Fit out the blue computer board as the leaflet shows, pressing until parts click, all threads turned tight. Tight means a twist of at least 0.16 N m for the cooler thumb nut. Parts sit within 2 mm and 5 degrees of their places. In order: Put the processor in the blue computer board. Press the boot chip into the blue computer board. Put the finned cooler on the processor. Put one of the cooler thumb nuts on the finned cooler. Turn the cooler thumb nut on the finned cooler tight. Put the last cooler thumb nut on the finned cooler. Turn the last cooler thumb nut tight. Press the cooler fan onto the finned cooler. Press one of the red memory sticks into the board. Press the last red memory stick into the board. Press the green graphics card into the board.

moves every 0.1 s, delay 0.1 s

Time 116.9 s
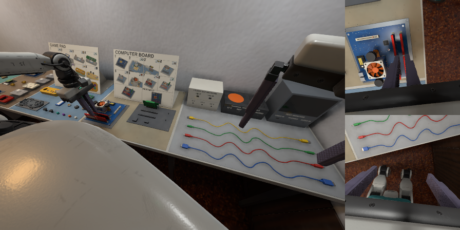C546 R553552281500600500578500438128e598496223 L396607357501600500472500404013e375518288 E538546

L549492518500501500510
L551498519
L551500519
L551501518
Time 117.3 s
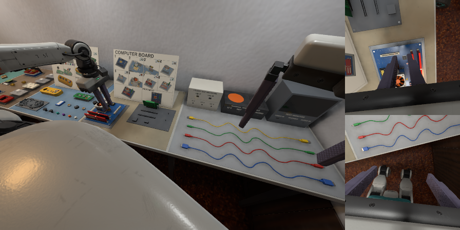C546 R553552281500600500578500438128e598496223 L416601365500600500471500404024e379523300 E538546

L551500518
L551500519501500500500
L551501519
L551501519e537524533
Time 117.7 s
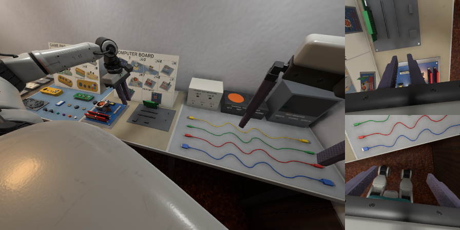C546 R553552281500600500579500438128e598496223 L438601372500600500471500404024e390536315 E538546

L550502518e540520530
L544504516e537516524
L534508512e529510517
L519508507
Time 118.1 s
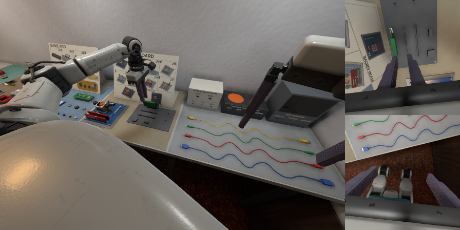C546 R552552281500600500579500438128e598496223 L460603380500600500471500404024e406546328 E538546

L507507503
hold
L500502500
L500500500500500500500
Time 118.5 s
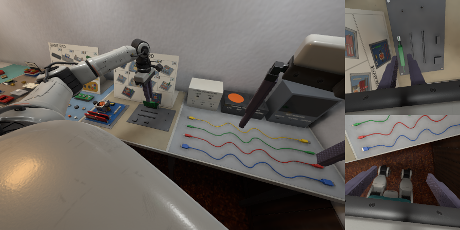C546 R553552281500600500578500438128e599496223 L465605382500600500471500404024e411547330 E538546

L500500500
L500502501
L500511502
L500520502
L499522502
